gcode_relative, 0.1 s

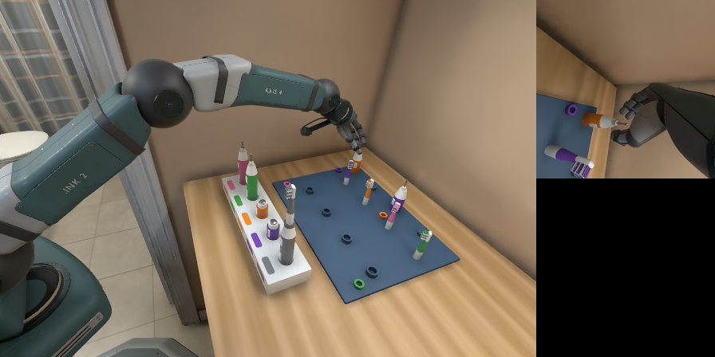R 771 -369 98, 14 -58 -81, 98 19 3, 33, tips 15 23 124, 21 71 126, 4 71 125. Base. Camera 53 -459 485, 70 38 -61, 49 -87 2

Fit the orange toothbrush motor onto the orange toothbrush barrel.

G91 G1 X-0.8 Y-0.2 Z-8.7 A0.0 B0.0 C0.0 S26.5
M100 (thumb) 0.1 5.0 0.0
M100 (index) 0.0 -6.1 0.0
M100 (middle) -0.1 -5.8 0.0
